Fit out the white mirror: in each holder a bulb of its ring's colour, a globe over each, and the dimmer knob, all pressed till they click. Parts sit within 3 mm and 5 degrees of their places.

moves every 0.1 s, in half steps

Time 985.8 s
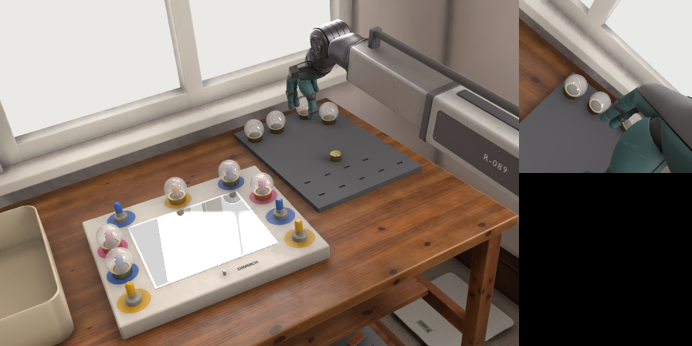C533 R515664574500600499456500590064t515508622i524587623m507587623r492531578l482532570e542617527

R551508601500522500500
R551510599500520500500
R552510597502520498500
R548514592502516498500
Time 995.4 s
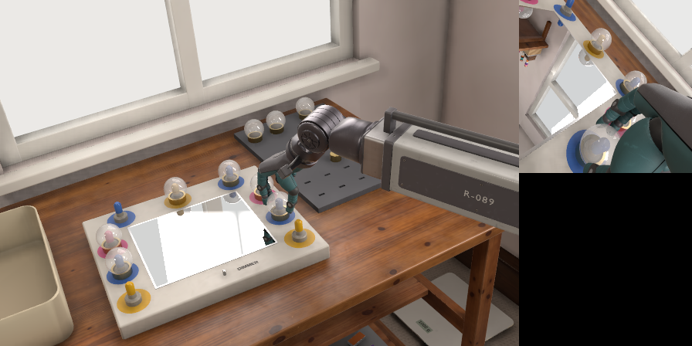C533 R495680500499600500430499571041t515517622i525573623m507575622r492529564l483531557e537631467

R502524500
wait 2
R502514502t502528492i498486498m499485496r500500499
R500504502t499500500i500501500m500501500r500500501l500500501
R500500502t500499500r499500500l499500500
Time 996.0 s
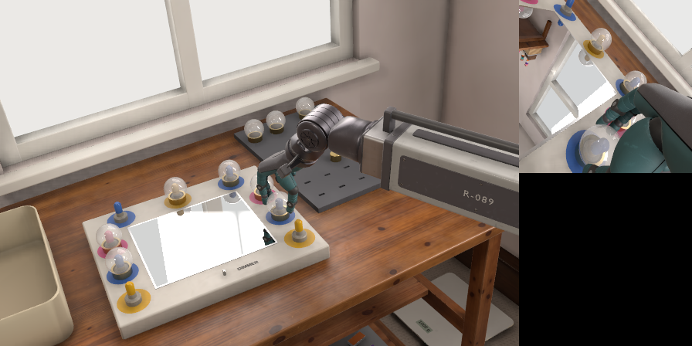C533 R495680500500600500430500571045t515515622i525575623m507576623r492529565l483531557e537631467

R500496502r500500499l500500499
R500494502t500500499i500501500m500501500r500500499l501500500
R500492502l501500500
R500486502t500497499i500505500m500505500r500500501l501500501
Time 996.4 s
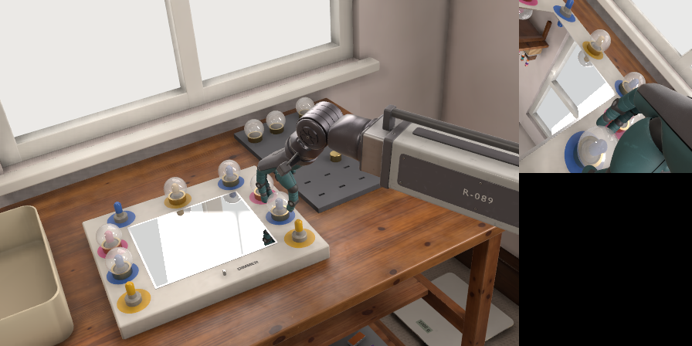C533 R495678500500600500430500571048t515514622i525576623m507577623r492529564l483531557e537630467

R499476504t500494500i499508500m500508500r499501507l500499505
R498458512t500493500i499510500m499510500r499501506l500501508
R498442522500502500500i499508500m499508500l500501506
R493438548502502500500t500499500i499504500m499504500r500501503l500502508
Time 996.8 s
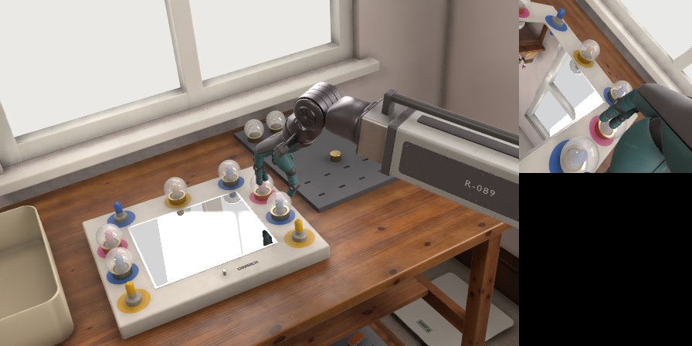C533 R494668503500600500430500572066t515507622i524587623m507588623r491530571l482531563e536623469

R491442574502502502500m500501500r500501503
R487462593502504502500m500499500r500501503l500501506
R486484601504506503500r500501503l500501502
R485500605504506503500l500501502
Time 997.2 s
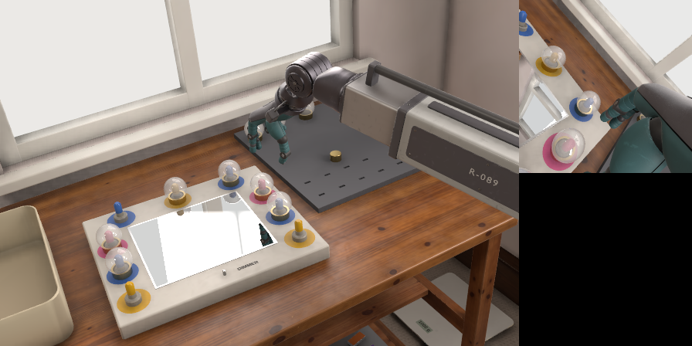C533 R491661523498600501432498574065t515508622i524587623m506588623r492532576l482532569e532616484

R487506605504506503500m500499500r500500502l500501502
R487508607506506503500
R487510605506506503500
R485510605505506505500
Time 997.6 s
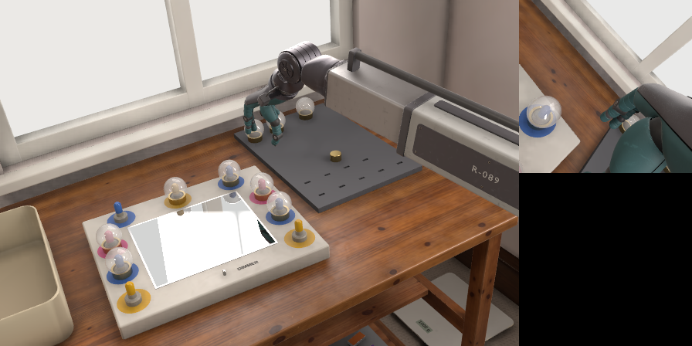C533 R489663545497600504435495576065t515508622i524587623m506587623r492532578l481533570e528617503

R485510605505508505500
R485510605506508503500
R487510605506506503500
R485510605506506503500
